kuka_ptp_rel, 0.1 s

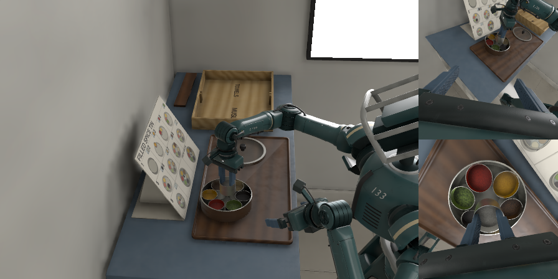R joints 86 50 -74 88 -93 103 -7, 507 -288 112, -1 0 -100, 71 -70 0, 31. L joints 71 48 -29 126 -82 83 11, 388 104 305, 35 -72 -60, -90 -44 0, 110. Torso joints 371. Base. Camera 661 1112 1257, -6 -82 -57, -100 9 -3

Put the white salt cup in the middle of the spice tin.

R: PTP_REL {A1 -0.06, A2 -0.17, A3 -0.06, A4 -0.11, A5 -0.08, A6 -0.10, A7 0.05}
R: GRIP(34.4)
